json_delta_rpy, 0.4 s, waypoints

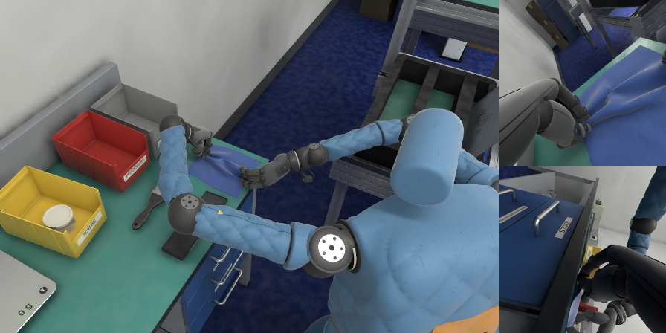R 528 312 14, 61 68 -40, -69 71 16, 0, tips 20 63 116, 26 71 124, 6 43 122, -13 56 121. L 650 426 16, 1 -1 -100, -69 73 -1, 0, tips 16 -42 122, 24 -55 125, 6 -54 124, -13 -50 121. Camera -278 590 978, 64 -23 -73, -30 -95 3

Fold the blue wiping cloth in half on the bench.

{"right": {"position": {"x": 1.5, "y": -0.1, "z": 9.9}, "rotation": {"roll": -1.6, "pitch": -1.2, "yaw": -0.8}, "grip": 0.47, "thumb": {"thumb_x": -4.2, "thumb_y": -47.9, "thumb_z": 8.4}, "index": {"index_x": 0.9, "index_y": 10.2, "index_z": 0.9}, "middle": {"middle_x": 0.0, "middle_y": 37.5, "middle_z": 4.4}, "ring": {"ring_x": -2.2, "ring_y": 21.3, "ring_z": 0.1}}, "left": {"position": {"x": 0.1, "y": 0.6, "z": -1.7}, "rotation": {"roll": 0.1, "pitch": 0.1, "yaw": 0.0}, "thumb": {"thumb_x": 3.1, "thumb_y": -19.3, "thumb_z": -8.5}, "index": {"index_x": -1.0, "index_y": 14.8, "index_z": -6.1}, "middle": {"middle_x": 0.0, "middle_y": 5.6, "middle_z": -2.4}, "ring": {"ring_x": -0.1, "ring_y": -0.6, "ring_z": 0.0}}}
